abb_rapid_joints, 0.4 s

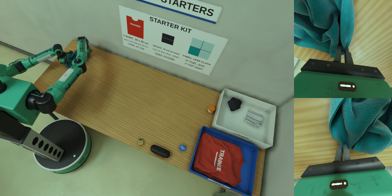R joints 78 7 -93 33 87 -77 -144, 797 -126 835, 1 1 -100, 16 99 1, 4. L joints 54 10 -57 80 49 -104 -14, 627 13 854, 1 -1 -100, -93 -36 0, 11. Torso joints 648. Base. Camera -298 -999 2303, 47 10 -88, 26 -97 3
T_ROB_R: MoveAbsJ [78.2,6.7,-92.8,33.4,87.3,-77.1,-143.5], vmax, fine, tool0;
T_ROB_R: g_MoveTo 4.4;
T_ROB_L: MoveAbsJ [54.2,9.5,-57.2,80.0,49.0,-103.9,-14.2], vmax, fine, tool0;
T_ROB_L: g_MoveTo 11.0;
Set_torso [647.9];
Set_base [0.0,0.0,0.0];

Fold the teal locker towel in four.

T_ROB_R: MoveAbsJ [77.9,6.5,-92.8,33.0,87.3,-76.9,-143.8], vmax, fine, tool0;
T_ROB_R: g_MoveTo 0.0;
T_ROB_L: MoveAbsJ [54.1,9.5,-57.2,80.2,49.0,-104.0,-14.0], vmax, fine, tool0;
T_ROB_L: g_MoveTo 6.0;
Set_base [0.0,0.1,0.0];
